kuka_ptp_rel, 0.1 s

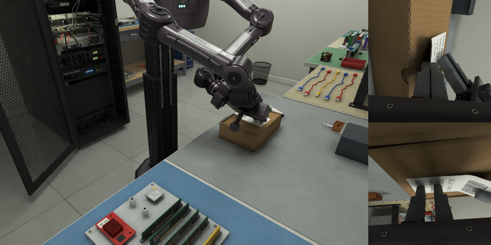R joints 69 19 -92 46 -55 37 19, 571 -27 82, -14 72 -68, -98 -19 0, 12. L joints 63 5 -127 89 26 -93 16, 490 -27 82, 89 17 -42, 42 8 91, 0. Torso joints 859. Base. Camera 1017 -733 520, -67 54 -50, 63 78 0

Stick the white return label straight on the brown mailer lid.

R: PTP_REL {A1 -0.06, A2 -0.46, A3 -0.32, A4 -0.77, A5 0.15, A6 0.36, A7 -0.16}
L: PTP_REL {A1 -0.03, A2 0.02, A3 0.06, A4 -0.05, A5 -0.02, A6 0.06, A7 -0.03}
L: GRIP(0.3)
